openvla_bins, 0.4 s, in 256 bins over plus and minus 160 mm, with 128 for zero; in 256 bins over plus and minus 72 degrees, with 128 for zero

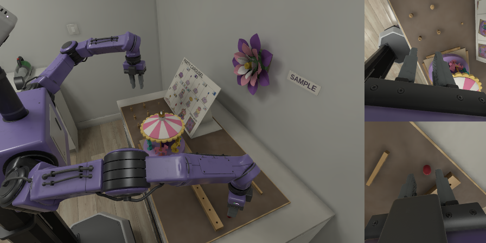R 177 302 725, 1 78 62, -27 60 -75, 38. L -222 -179 1026, 0 78 63, 99 6 -9, 30. Camera 755, -1 -78 -63

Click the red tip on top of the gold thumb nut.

126 153 145 128 129 129 95 128 128 128 128 128 128 82
